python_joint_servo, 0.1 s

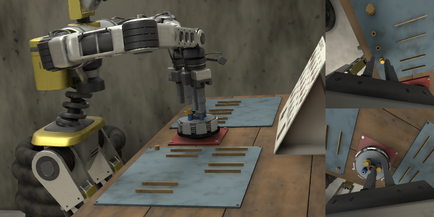R joints 98 19 -101 102 -85 79 -136, 398 -16 99, 2 2 -100, 61 -79 -1, 21. L joints 93 74 -106 141 -100 81 -52, 279 249 62, 0 0 -100, 87 -49 0, 28. Torso joints 391. Base. Camera 801 -1585 471, -31 93 -22, 95 29 -10
right.servo_j([1.706, 0.328, -1.758, 1.781, -1.489, 1.381, -2.366])
right.gripper.move(0.021)
left.servo_j([1.622, 1.294, -1.846, 2.453, -1.738, 1.416, -0.916])
left.gripper.move(0.028)
torso.move(0.391)
base.move(0.000, 0.000, 0.000)

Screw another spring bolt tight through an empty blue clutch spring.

right.servo_j([1.703, 0.329, -1.757, 1.781, -1.492, 1.381, -2.410])
right.gripper.move(0.015)
